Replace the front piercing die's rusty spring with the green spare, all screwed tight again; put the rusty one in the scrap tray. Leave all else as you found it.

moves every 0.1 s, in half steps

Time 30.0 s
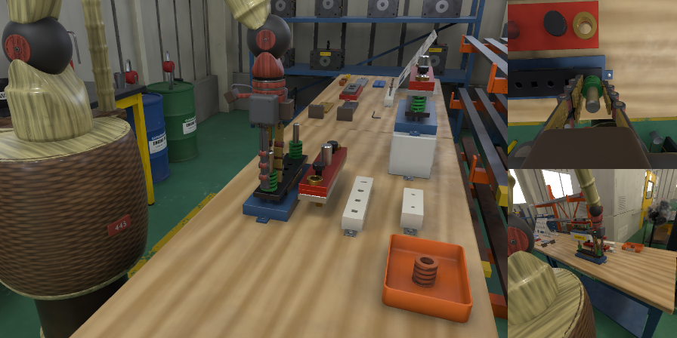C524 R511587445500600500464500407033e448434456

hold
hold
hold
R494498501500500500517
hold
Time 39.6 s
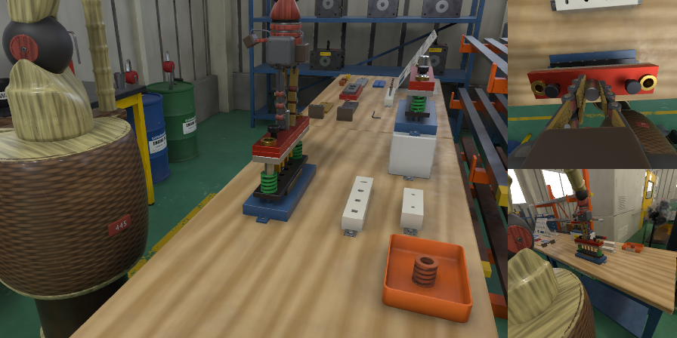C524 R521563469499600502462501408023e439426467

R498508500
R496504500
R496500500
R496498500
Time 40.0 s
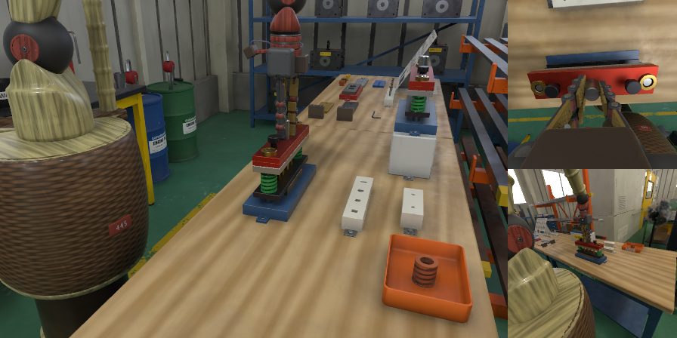C524 R521568469499600502462501408023e442428467

R496496500
R496492500
hold
hold
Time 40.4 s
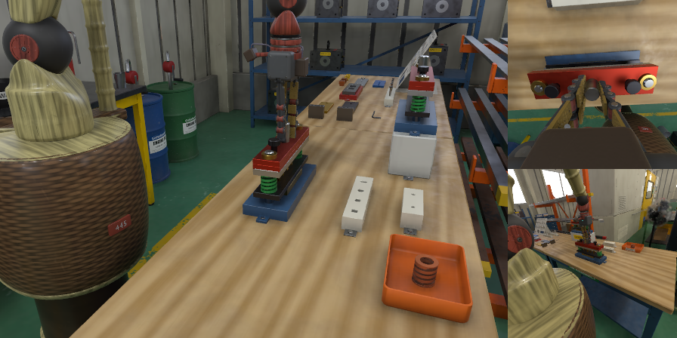C524 R521569469500600502462501408023e443428467

R496502502500500500527
hold
hold
hold
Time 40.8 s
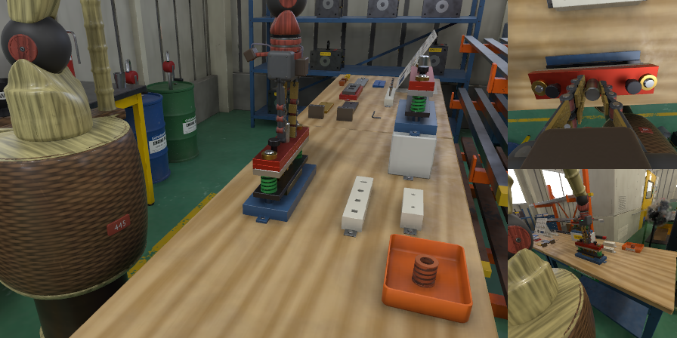C524 R521569469500600502462501408030e444429467

hold
hold
hold
hold
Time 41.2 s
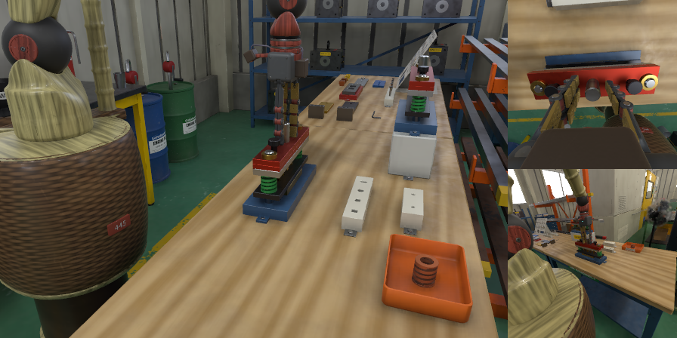C524 R521570469500600502462501408050e444429467

R496486498
R496466498
R496438500500498500500
R492412501498498500500
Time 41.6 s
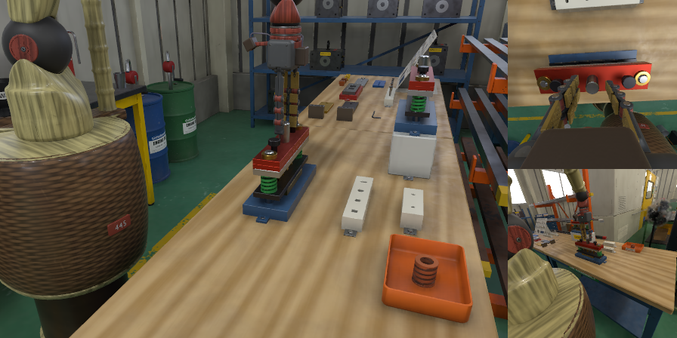C524 R521562469500600502462501407050e441426467

R484398505498498500500
R475394508
R473406510
R475428508498498500500
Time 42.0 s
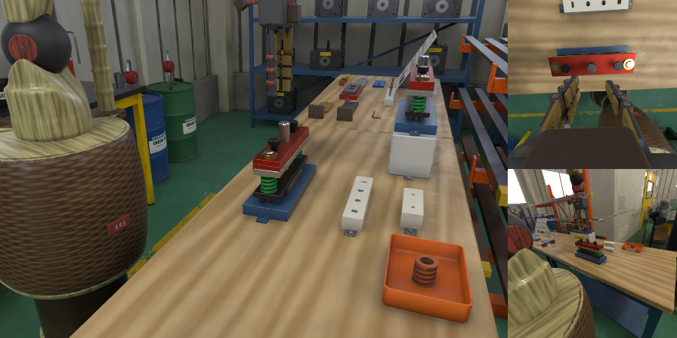C524 R516541471501600501463501407050e427419467

R483456507
R492480503
hold
hold
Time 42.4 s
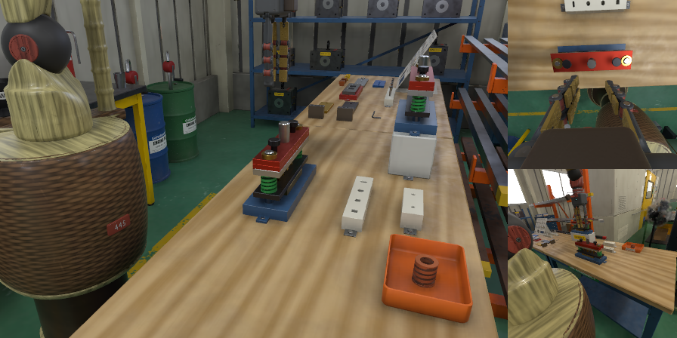C524 R515538472500600500464500407050e423418467

hold
hold
hold
hold
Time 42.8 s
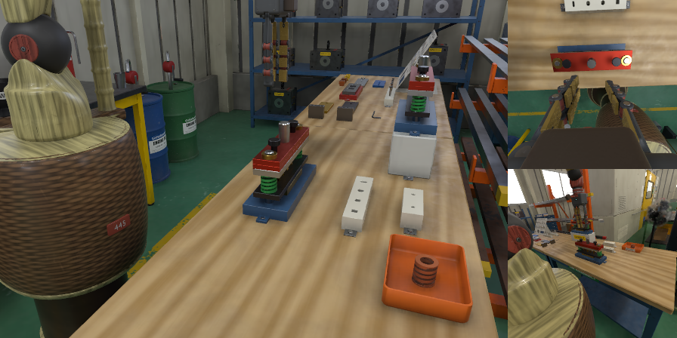C524 R515538472500600500464500407050e423418467

hold
hold
hold
hold
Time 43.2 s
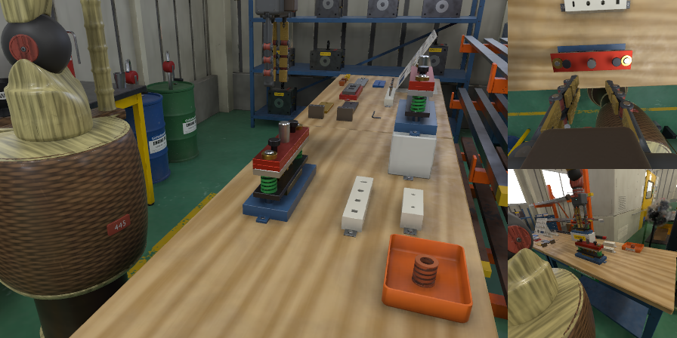C524 R515538472500600500464500407050e423418467

hold
hold
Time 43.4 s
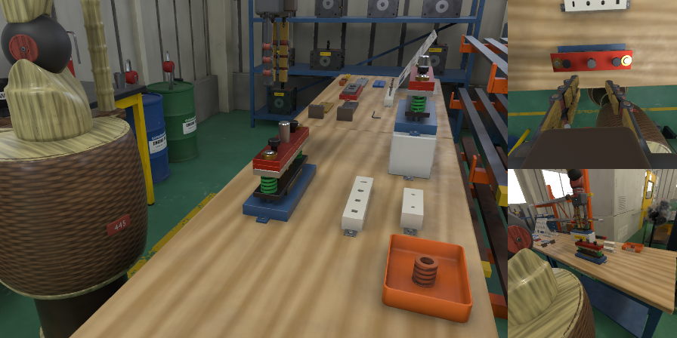C524 R515538472500600500464500407050e423418467

hold
hold
hold
hold
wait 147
done
